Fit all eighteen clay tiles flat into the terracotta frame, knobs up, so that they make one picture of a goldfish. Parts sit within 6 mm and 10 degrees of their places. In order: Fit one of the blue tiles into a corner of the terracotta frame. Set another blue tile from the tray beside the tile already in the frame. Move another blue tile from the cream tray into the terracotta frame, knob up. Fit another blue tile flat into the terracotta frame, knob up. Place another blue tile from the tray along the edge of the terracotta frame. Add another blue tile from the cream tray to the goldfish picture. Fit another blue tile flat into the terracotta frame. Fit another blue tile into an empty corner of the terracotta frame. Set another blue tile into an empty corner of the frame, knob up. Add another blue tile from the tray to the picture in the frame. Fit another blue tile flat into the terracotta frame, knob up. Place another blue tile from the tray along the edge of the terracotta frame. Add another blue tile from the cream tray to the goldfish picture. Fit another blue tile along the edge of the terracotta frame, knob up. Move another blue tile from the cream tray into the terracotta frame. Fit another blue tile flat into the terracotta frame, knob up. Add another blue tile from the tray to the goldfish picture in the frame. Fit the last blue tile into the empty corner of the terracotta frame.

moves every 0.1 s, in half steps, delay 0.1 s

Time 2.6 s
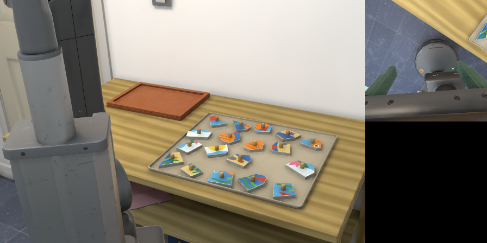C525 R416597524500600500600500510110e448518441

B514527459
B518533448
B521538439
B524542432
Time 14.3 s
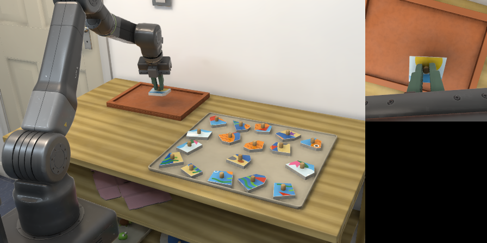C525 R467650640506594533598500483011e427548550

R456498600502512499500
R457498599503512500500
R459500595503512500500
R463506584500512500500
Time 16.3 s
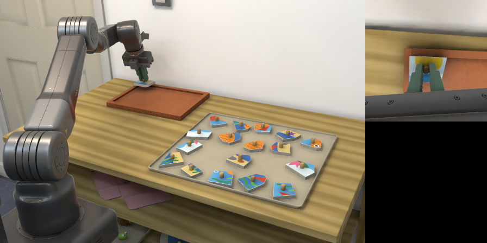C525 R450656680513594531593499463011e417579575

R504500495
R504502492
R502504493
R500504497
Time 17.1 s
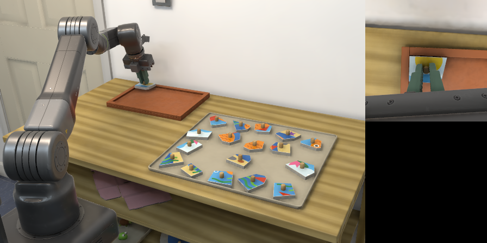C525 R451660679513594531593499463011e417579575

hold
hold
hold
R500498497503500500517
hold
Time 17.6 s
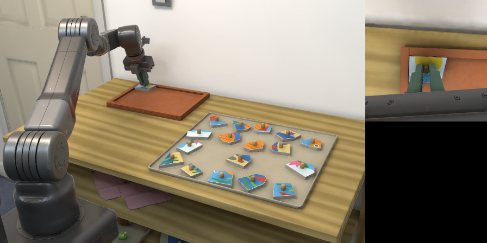C525 R451661679513594531593499463011e417580576

R500498497500500500500
hold
R500498497
hold
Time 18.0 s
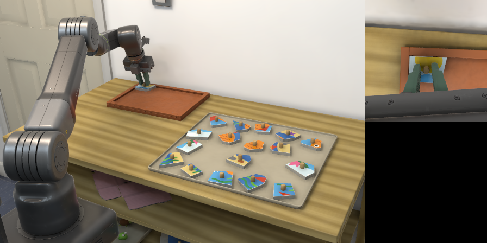C525 R451661679513594531593500463029e417580576

R500488497
R500474497
R504458489498500501500
R512448476492500503500
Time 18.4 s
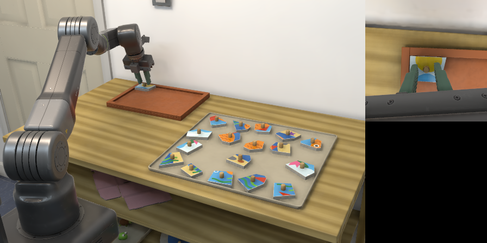C525 R451659679513594532593500463028e417579575

R522454453489500506500
R534472429485502507500
R544486410482502506500
R547494401480502507500
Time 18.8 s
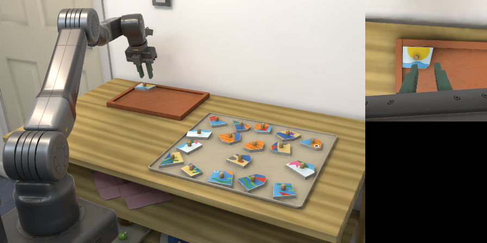C525 R455650670510597524593500463028e420571571

R549498394480502507500
R551498393480500507500
R549498394482500509500
R549498394480502507500
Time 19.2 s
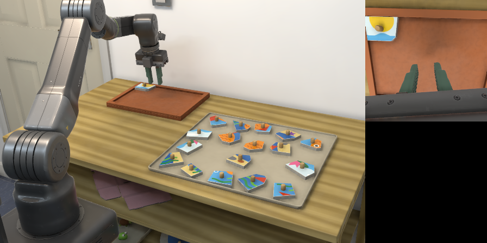C525 R466650649505599511593500462028e427561562

R549498394480502507500
R549498397480500507500
R549498397482500506500
R549498394482502506500
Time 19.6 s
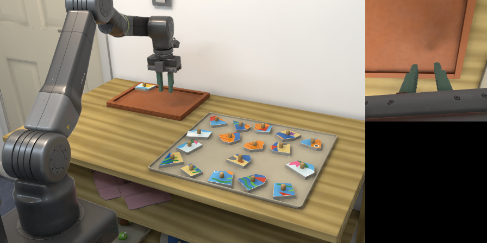C525 R476650626499600497592500462028e434554554

R549498394480502507500
R549500397480502507500
R549500397480502507500
R548498395480500507500
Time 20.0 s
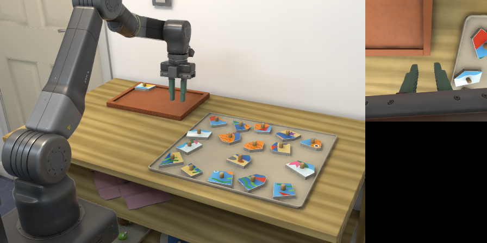C525 R487650604493598484592500460028e441550548

R548500398482500509500
R545502405482502509500
R538512418482502506500
R528526435482500506500
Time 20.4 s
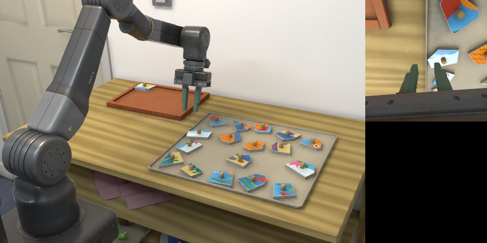C525 R497650582486595471591501460028e448549542

R518532458486500505500
R510526477492500503500
R503514490
R499504496
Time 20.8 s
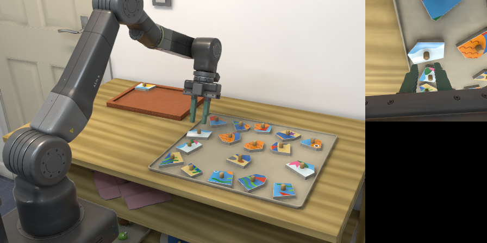C525 R502656572482591462591501459028e454553543

R497500500499500498500
hold
hold
hold
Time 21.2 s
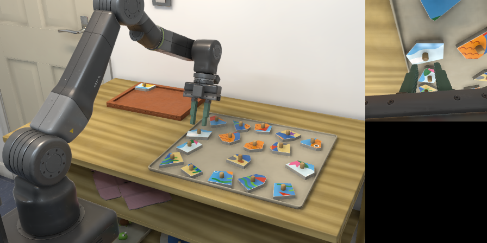C525 R502657572483591461591500459028e454554543

hold
hold
R497500500
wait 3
R499506498
R499512498
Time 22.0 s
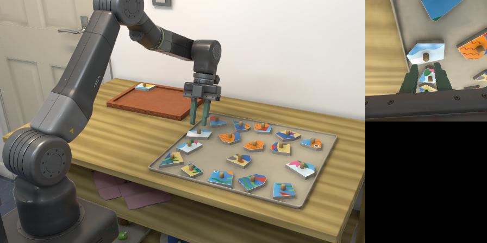C525 R502657572483591461591500459028e454554543

R500514500
R500514500
R499514498
R499516498
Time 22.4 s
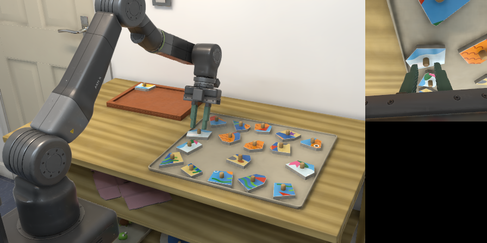C525 R502661572483591461591500459028e455555544

R499514498
R499510498
R499504498
hold
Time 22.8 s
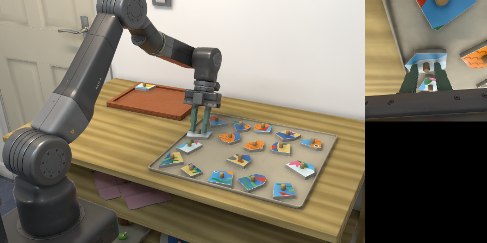C525 R502664572483591461591500459028e455556545

R499500498500500500479
hold
hold
hold
hold
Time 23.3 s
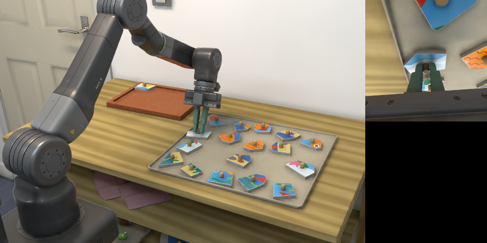C525 R502664572483591461591500459011e456557545

hold
R499498498500500500496
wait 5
R498480501
R498462501500498500500
R495446504500490500500
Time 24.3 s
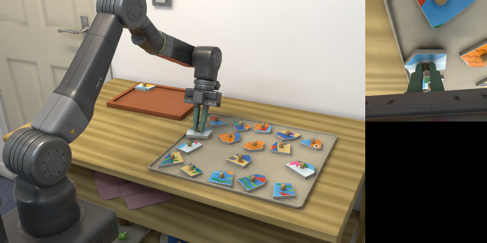C525 R502661572483591461591500459011e455556545

R490440510500480500500
R485452519500472500500
R481470527500464500500
R477488535500462500500
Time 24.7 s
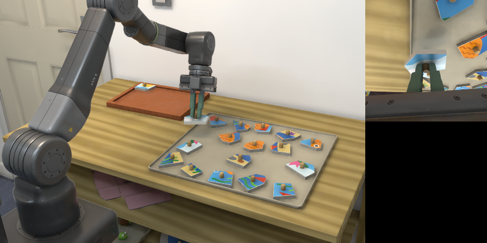C525 R500651575489591459597500475011e450551543

R476496538500462500500
R476498538500462500500
R476498538500460500500
R475498537502460499500
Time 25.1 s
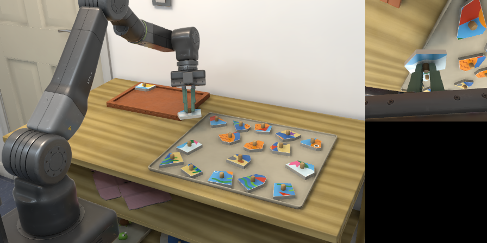C525 R495650584502590457600500504011e444551547

R476500538502462499500
R478498540500462500500
R479498541500462500500
R477498543500462500500
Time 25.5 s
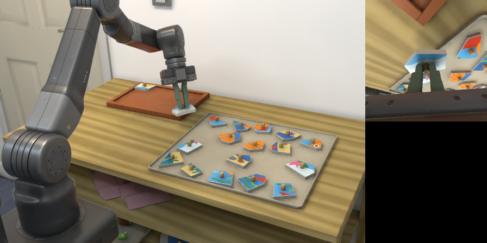C525 R490650593514590460594500533011e438551550

R479498541500462500500
R479500541500462500500
R479500541502462499500
R480498543503460500500
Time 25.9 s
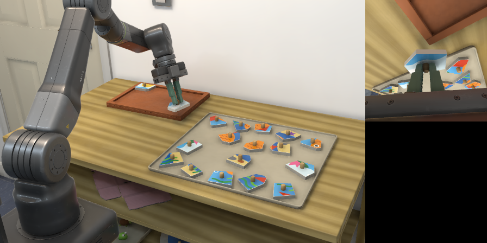C525 R486650602525590465581500558011e432552553

R481498545501460502500
R483498546500462500500
R481498547500462500500
R483498546500462500500
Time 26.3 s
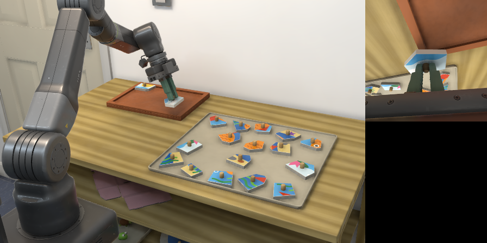C525 R482650613534590474561500579011e428552555

R483498546502462499500
R484498548502462499500
R482498549500460500500
R485498549500460500500
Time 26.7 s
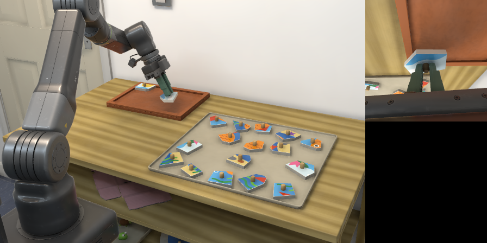C525 R478650623540590485535500594011e424554557

R485498549501462502500
R485498549501462502500
R486498551502462499500
R486498551502462499500
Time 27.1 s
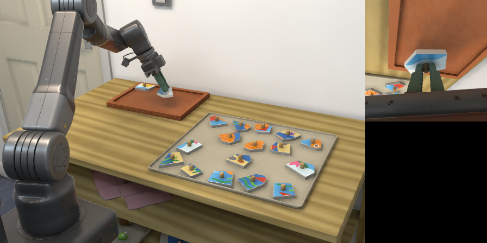C525 R475650635542591497507500600011e422556559

R486498554500460500500
R486498554500460500500
R486498554503462500500
R487498553501462502500
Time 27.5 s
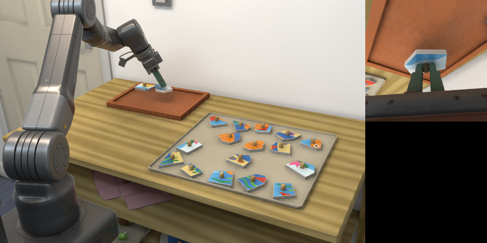C525 R472650647542590509478501597011e420559562

R487498553500462500500
R489498554502462499500
R489496554503460500500
R489500551501460502500
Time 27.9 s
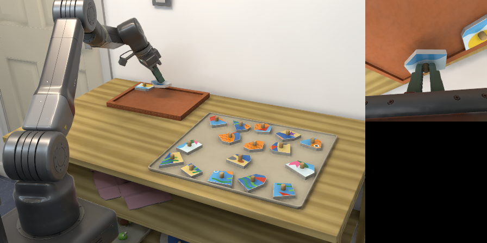C525 R469650659537590521451500587011e420563565

R490504546500462500500
R492518536500464500500
R494526528502468499500
R497524515502480499500
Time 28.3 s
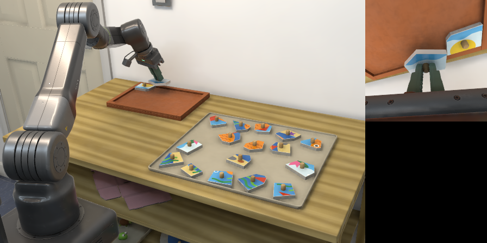C525 R467653668530591530429500570011e421568568

R499516506501490502500
hold
R500502497500498500500
hold
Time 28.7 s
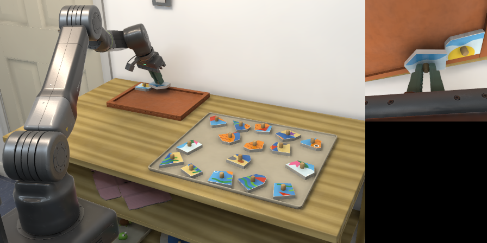C525 R467656670527591533424500565011e422570570

hold
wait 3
R502496496
hold
hold
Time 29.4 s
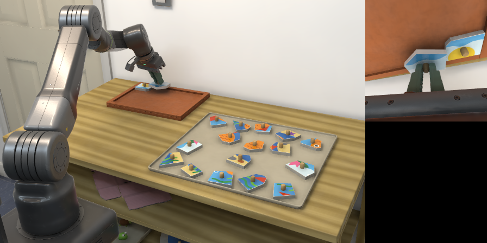C525 R467656670527591532423500564011e421570570

hold
R500502497505500496500
R500506497508500494500
R499506496
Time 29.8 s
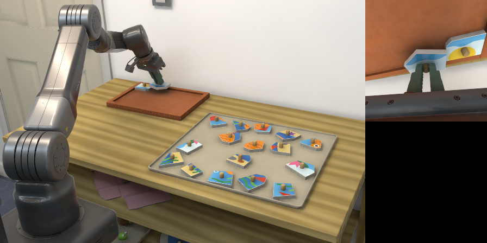C525 R467657670529589534423500564011e421570569

R500504497
R502506499
R502512499
R500512497
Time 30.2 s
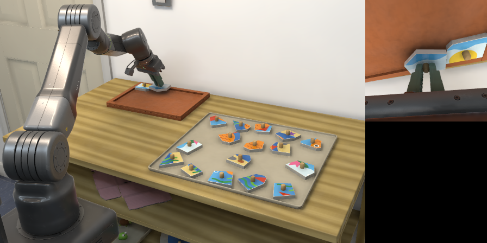C525 R467659670530589535423500564011e421570569

R500512500
R500506500
hold
hold
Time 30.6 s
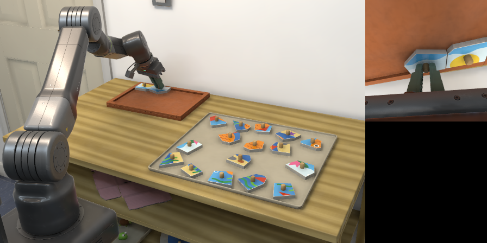C525 R467661670530589535423500564011e421571570

R500498497500500500517
hold
hold
hold
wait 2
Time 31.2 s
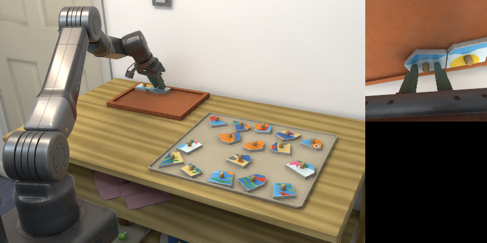C525 R467662670530589535423500564028e421571570

R500488497
R500472497
R503456490501502502500
R506448475500508503500
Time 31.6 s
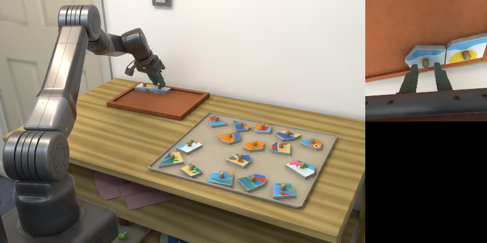C525 R467658670530589535423500564028e421570570

R515454453497514502500
R521470429494520505500
R527486411495522506500
R532494400495522506500
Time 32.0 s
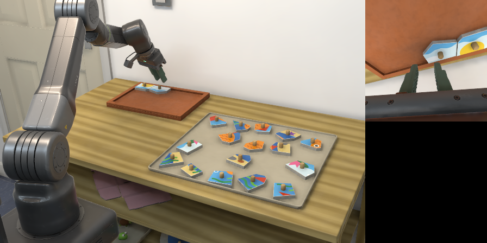C525 R470650659531590529432500573028e422561564

R532498394495522506500
R529498394493522508500
R531498396493522508500
R531500396495522506500
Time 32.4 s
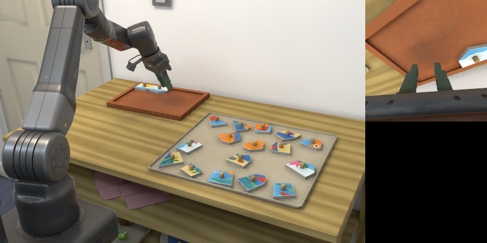C525 R477650637530593521444499583028e425550553

R532500394495522506500
R531498396495522506500
R531498396495522506500
R531498396496522508500
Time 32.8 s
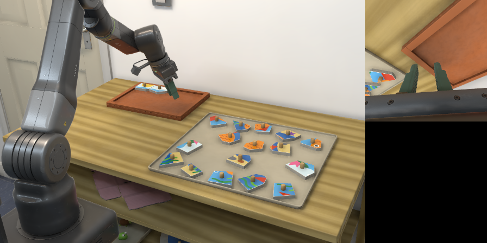C525 R484650614528595513459500591028e428542543

R531498396496522508500
R531498396496522508500
R531500396496522508500
R531500396498522507500
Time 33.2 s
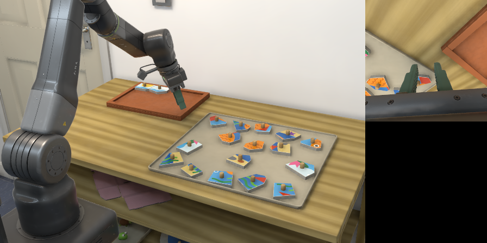C525 R490650592524597507474500597028e431536533

R531498396498522507500
R531498396499522508500
R531498396499522508500
R529498397499522508500
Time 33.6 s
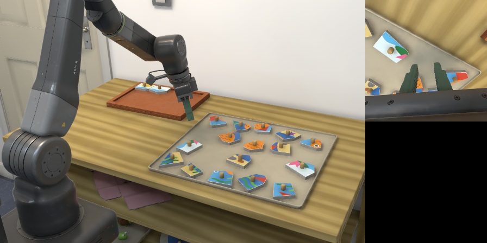C525 R497650570519598503490499600028e435531522

R529498397499522508500
R531498396499522508500
R531500396499522508500
R529498397499522508500
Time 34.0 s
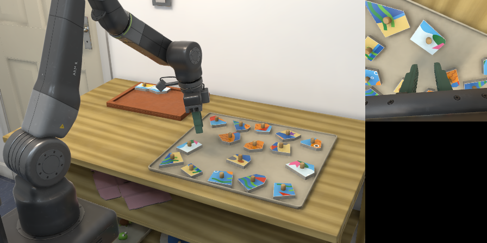C525 R504650547513599500507499600028e439529513

R529498397500522507500
R529500397500522507500
R529502400500522507500
R528504405500522507500
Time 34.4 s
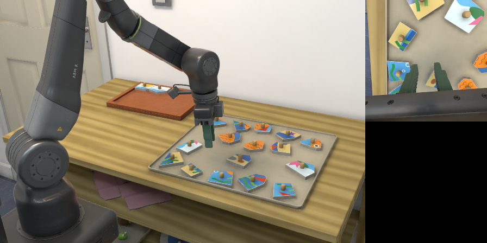C525 R511650525506600499523499597028e443528504

R522514417500522507500
R517530437500520507500
R511536459501514504500
R506528478500508503500
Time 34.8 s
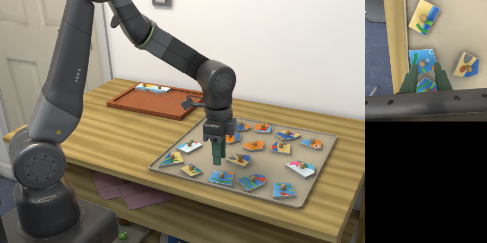C525 R516655509501600500538500592028e450529499

R500516493500504500500
R499506498500502500500
hold
hold
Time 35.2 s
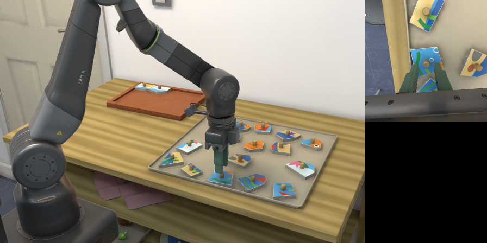C525 R516658507500600500541500591028e454531498

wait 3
R494500502
hold
hold
R498498501
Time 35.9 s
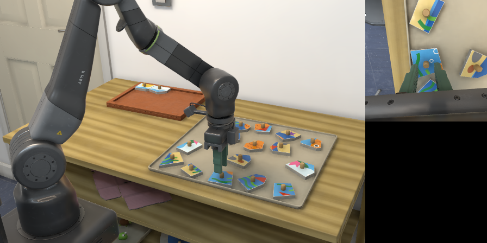C525 R516658507500600500541500591028e454531499

hold
R497500500
R500512497
R503526498
R502528499
